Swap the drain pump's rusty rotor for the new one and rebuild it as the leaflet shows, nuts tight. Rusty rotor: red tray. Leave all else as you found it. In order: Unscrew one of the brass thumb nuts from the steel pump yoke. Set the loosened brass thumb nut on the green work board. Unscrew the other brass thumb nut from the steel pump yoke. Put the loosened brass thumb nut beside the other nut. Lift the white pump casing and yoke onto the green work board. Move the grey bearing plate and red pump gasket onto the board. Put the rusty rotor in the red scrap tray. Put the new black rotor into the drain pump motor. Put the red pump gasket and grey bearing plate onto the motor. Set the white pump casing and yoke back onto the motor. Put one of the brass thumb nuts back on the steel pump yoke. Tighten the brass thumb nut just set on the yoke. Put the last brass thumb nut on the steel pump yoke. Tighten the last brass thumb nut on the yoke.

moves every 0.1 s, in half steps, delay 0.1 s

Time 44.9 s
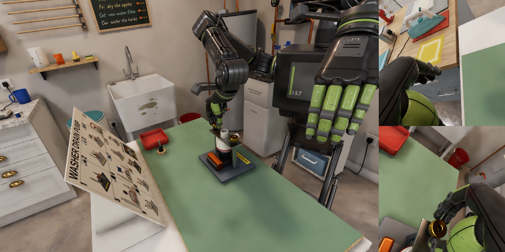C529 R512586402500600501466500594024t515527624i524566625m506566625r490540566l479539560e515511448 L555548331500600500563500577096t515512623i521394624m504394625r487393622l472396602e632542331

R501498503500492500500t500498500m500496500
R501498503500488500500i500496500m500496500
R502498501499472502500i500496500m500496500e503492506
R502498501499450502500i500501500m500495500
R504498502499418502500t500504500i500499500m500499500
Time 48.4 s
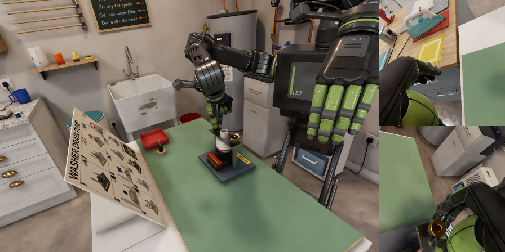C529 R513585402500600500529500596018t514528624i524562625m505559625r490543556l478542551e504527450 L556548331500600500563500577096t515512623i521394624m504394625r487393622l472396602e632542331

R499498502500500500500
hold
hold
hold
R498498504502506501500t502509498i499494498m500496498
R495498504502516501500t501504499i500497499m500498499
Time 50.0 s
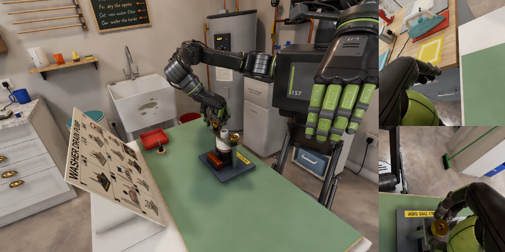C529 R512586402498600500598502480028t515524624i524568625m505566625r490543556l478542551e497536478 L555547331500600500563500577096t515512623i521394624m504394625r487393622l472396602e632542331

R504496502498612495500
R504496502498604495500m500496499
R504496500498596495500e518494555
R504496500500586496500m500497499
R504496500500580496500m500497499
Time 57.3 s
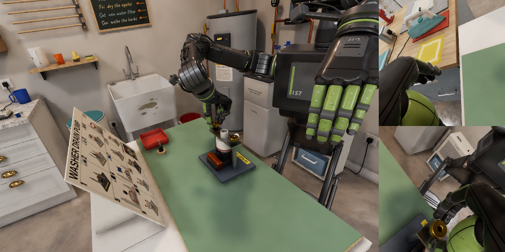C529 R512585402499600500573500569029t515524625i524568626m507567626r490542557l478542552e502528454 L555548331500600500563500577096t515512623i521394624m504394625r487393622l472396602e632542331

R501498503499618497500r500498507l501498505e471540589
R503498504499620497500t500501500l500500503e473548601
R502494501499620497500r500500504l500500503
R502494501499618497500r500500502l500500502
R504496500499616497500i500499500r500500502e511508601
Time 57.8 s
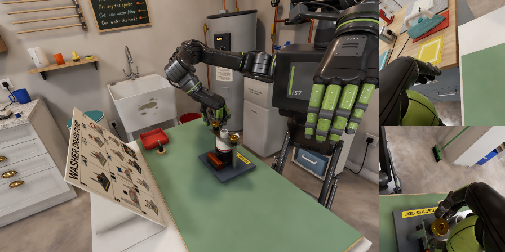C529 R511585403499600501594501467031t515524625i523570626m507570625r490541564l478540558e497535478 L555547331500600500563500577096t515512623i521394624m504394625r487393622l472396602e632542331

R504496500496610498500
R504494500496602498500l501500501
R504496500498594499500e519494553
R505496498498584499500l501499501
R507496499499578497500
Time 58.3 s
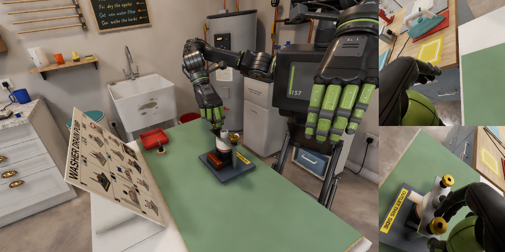C529 R512586403500600501528501404030t515524625i523569626m507570625r490541566l479540559e501536499 L555548331500600500563500577096t515512623i521394624m504394625r487393622l472396602e632542331

R504496500499558497500
R504498500498528499500
hold
hold
Rt500502500i500498500m500498500
R503496499502498501500t500506500i500494500m500494500
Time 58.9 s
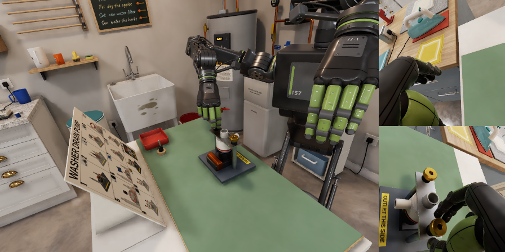C529 R512585403500600500494500400030t515524625i523569626m507570625r490541566l479539560e503534503 L555548331500600500563500577096t515512623i521394624m504394625r487393622l472396602e632542331

R503498499502496501500e496506495
R504498502500494500500t500506500i500499500m500494500e496512500
R503498504500494500500t500502499i500497499m500499499e496514500
R504498502500492500500t500506498i499494498m499497498r500500499l500500499e495512497
R504498502500488500500t501511496i499491497m499494497r500500497l500500497e495514497
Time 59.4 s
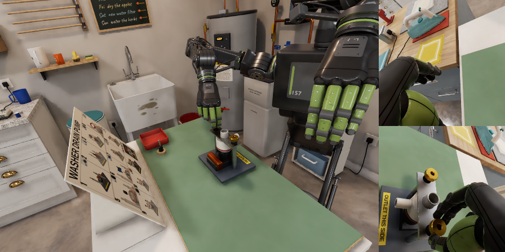C529 R512585402500600500498500400021t515530625i524567626m507565626r490541566l479539560e502536502 L555548331500600500563500577096t515512623i521394624m504394625r487393622l472396602e632542331

R502498501499472502500t501512496i499491497m499493497
R502496501499452502500t501512497i499490498m500493498r500500497l501500497
R501496503501430503500t500512497r500500497l501501497e483528473
R501498503501412503500e475538453
R499500502502398501500r500500497l500500498
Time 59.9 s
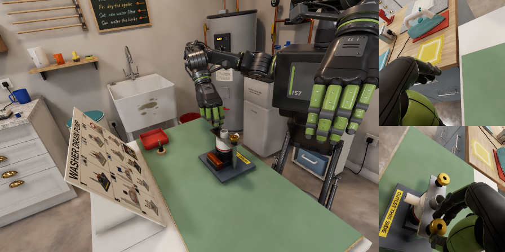C529 R512585402499600500533501406018t516531624i524565626m506564625r491540562l479539556e500541500 L555547331500600500563500577096t515512623i521394624m504394625r487393622l472396602e632542331

R500500500500390500500i498491497m500493497l500500498
R502500501499386502500t501511497r499500497l500500498
R504500502501382503500
R504500502501382503500e498492390
R504500502501384503500r500501499l500501499e507484397
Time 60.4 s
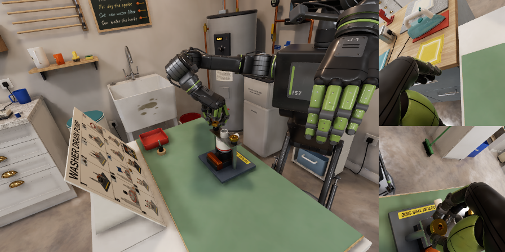C529 R512585402500600500598500479018t514531624i524564625m506565625r490540558l479540552e495544478 L555548331500600500563500577096t515512623i521394624m504394625r487393622l472396602e632542331

R503500504501388503500
R503500504501392503500e517484418
R504500502501392503500t503513496i499493498m500494498r500501499l500501499e531444430
R504502502500390504500e543414441
R503500504501404503500e543422457
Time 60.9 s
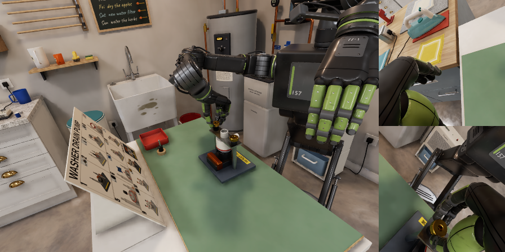C529 R512585402501600500568500574018t514530624i524563625m506563624r490541557l478541551e499537455 L555548331500600500563500577096t515512623i521394624m504394625r487393622l472396602e632542331

R502496505502446501500m500496499r500502499
R500494504502482501500
hold
hold
hold
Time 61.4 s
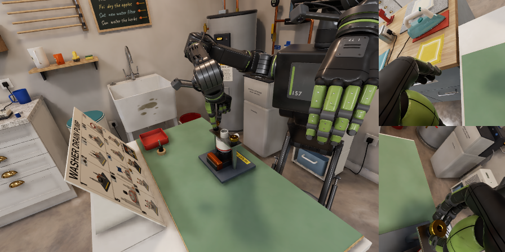C529 R512584402500600501529499596018t515529624i524563625m506563625r490543556l478542551e504527450 L555548331500600500563500577096t515512623i521394624m504394625r487393622l472396602e632542331

hold
R500486513497506501500e503484511
R495476527497512501500e503476524
R489474546500526500500e493484546
R486480560500544500500e485498567
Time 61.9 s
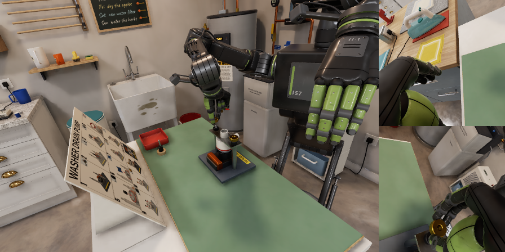C529 R511581406500600500535500594018t515530624i524563625m506563625r490543556l478542551e505524453 L556547331500600500563500577096t515512623i521394624m504394625r487393622l472396602e632542331

R484488559500572500500e482506581
R485494553499596497500e483512591
R487496550499608497500e481532603
R489496551501612498500e481556619
R488496552501612498500e491568627
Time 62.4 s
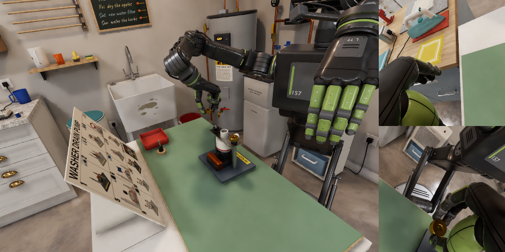C529 R507580421500600500591500542018t515530624i524563625m506563625r490543556l478542551e500526476 L555548331500600500563500577096t515512623i521394624m504394625r487393622l472396602e632542331

R488496552501612498500e505572630
R490502549499610497500e520572627
R490514544499608497500e531580619
R493544535501592498500e536584599
R496572525501574498500
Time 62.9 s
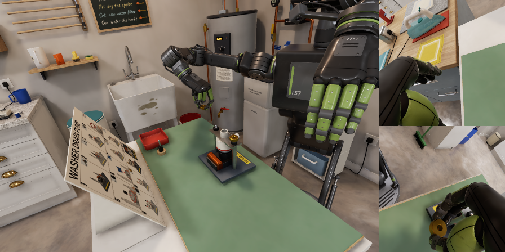C529 R503582434500600500583500445018t515530624i524563625m506563625r490543556l478542551e503546510 L555547331500600500563500577096t515512623i521394624m504394625r487393622l472396602e632542331

R498594517500558500500
R498602512500550500500
R499600511500544500500
R500590509500538500500
R501568507499528502500
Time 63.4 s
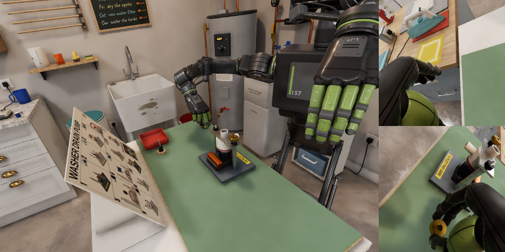C529 R502608437500600501546500411018t515530624i524563625m506563625r490543556l478542551e513564526 L555548331500600500563500577096t515512623i521394624m504394625r487393622l472396602e632542331

R502546505499518502500e515506515
R503520504499508502500
hold
hold
R502498501500500500500
R502500501
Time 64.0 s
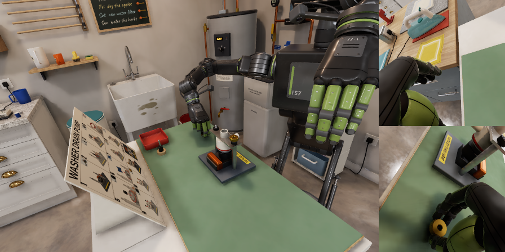C529 R502617438500600500536500407018t515530624i524563625m506563625r490543556l478542551e517567530 L555548331500600500563500577096t515512623i521394624m504394625r487393622l472396602e632542331

R503504499
R503504499
R502504501
R502504501
R503498499
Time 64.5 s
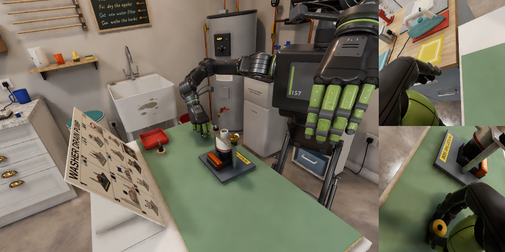C529 R501619438500600500536500407018t515530624i524563625m506563625r490543556l478542551e516567530 L555548331500600500563500577096t515512623i521394624m504394625r487393622l472396602e632542331

hold
hold
R504498502
hold
hold
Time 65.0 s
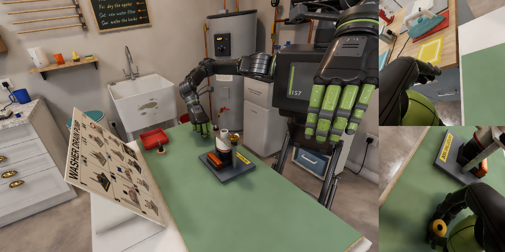C529 R501619438500600500536500407018t515530624i524563625m506563625r490543556l478542551e516566530 L555548331500600500563500577096t515512623i521394624m504394625r487393622l472396602e632542331

R502498501500498500500t501512496i498493498
R502498501500496500500t501506498i499497499m500498499
R503498499500500500500t500499500i500501500m500501500
R503494499500504500500t500497500i500502500m500503500
R504478500500508500500t500495500i500504500m500504500
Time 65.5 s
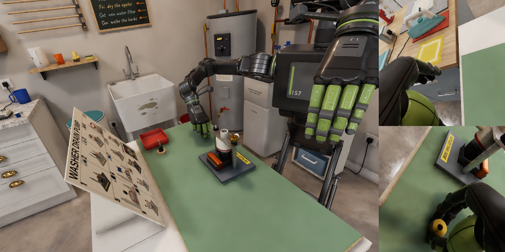C529 R501619438500600500537500407020t515530624i524565625m506564625r490543556l478542551e516566530 L555548331500600500563500577096t515512623i521394624m504394625r487393622l472396602e632542331

R505458498500516500500t500490500i500510500m500510500r500499502l500499501
R506436494500536500500t500492500i500508500r500498506l501498505
R508422489500558500500m500505500r500499504l500499504
R512410486498576499500r500497504l501498504
R512402486499584497500r500498504l500499504e490496490
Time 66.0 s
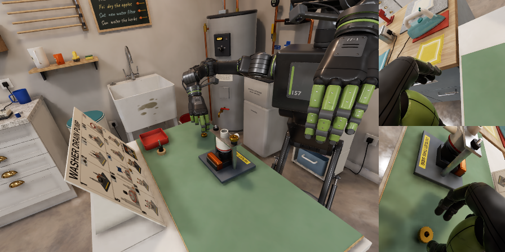C529 R502606437500600501510501401039t515520624i524574625m506574625r490542560l478540554e519568532 L555548331500600500563500577096t515512623i521394624m504394625r487393622l472396602e632542331

R511402483499588497500
R510408478501588498500l500501503
R514426469502588496500r500500502l501500502
R520450459500588496500
R523472449501590498500r500501501e438392383
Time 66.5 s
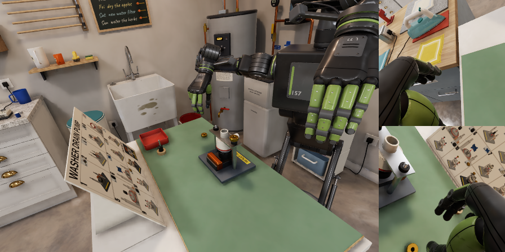C529 R504583432500600500435500424040t515519624i524574625m506574625r490540565l479539559e510558523 L555547331500600500563500577096t515512623i521394624m504394625r487393622l472396602e632542331

R525488441501590498500e451386355
R527494437501592498500e470390336
R530500432502598496500e494398322
R533500427502606496500e528388320
R534500423501610498500e565382333
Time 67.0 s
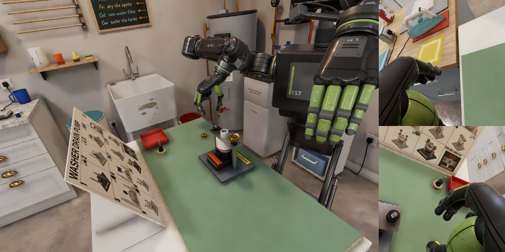C529 R511579414501600501400501509040t515519624i524574625m506574625r490540566l479539560e501524474 L555548331500600500563500577096t515512623i521394624m504394625r487393622l472396602e632542331

R532498424500610500500e589396348
R533498422500608500500e595428358
R533498418500602500500e577476369
R531504417500578500500e554514386
R529512420498550499500
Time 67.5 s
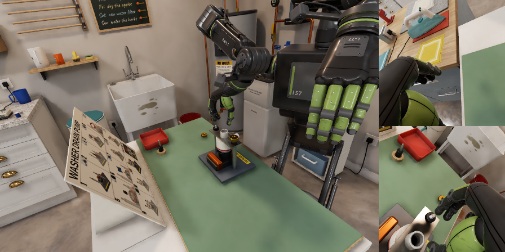C529 R518579394500600501445499584040t515519624i524574625m506574625r490540566l479539560e520508444 L556547331500600500563500577096t515512623i521394624m504394625r487393622l472396602e632542331

R525512436498526499500
R518508458498510499500
R511504479
hold
hold
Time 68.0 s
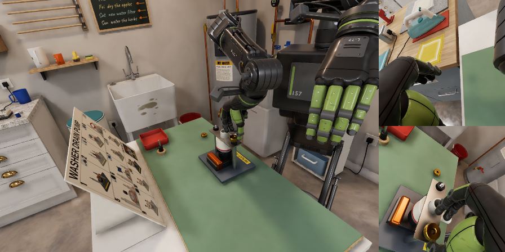C529 R524582379500600501468499595040t515519624i524574625m506574625r490540566l479539560e527515427 L556548331500600500563500577096t515512623i521394624m504394625r487393622l472396602e632542331

R499498502
R499498502500500500500
hold
hold
hold
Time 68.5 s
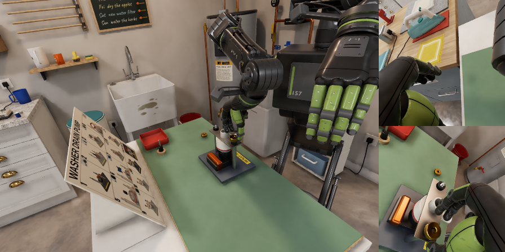C529 R524582379500600500468500595040t515519624i524574625m506574625r490540566l479539560e527515427 L556548331500600500563500577096t515512623i521394624m504394625r487393622l472396602e632542331

R500498504
hold
R498498504
hold
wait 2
R504508502t500504501i500495500m501495500
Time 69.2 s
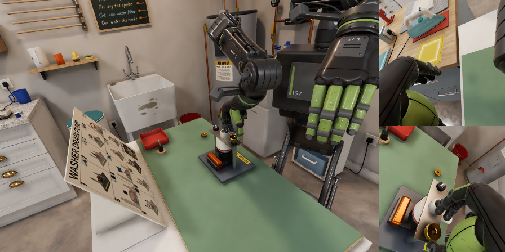C529 R523582379500600500468500595040t515519624i524574625m506574625r490540566l479539560e527515427 L556548331500600500563500577096t515512623i521394624m504394625r487393622l472396602e632542331

R504516502
R502516501t500504500i499495500m500495500
R500512500t500505500i499495500m500495500
R501506503500498500500t500505500i500495500m500495500
R501500503500496500500t500504500i500495500m500495500
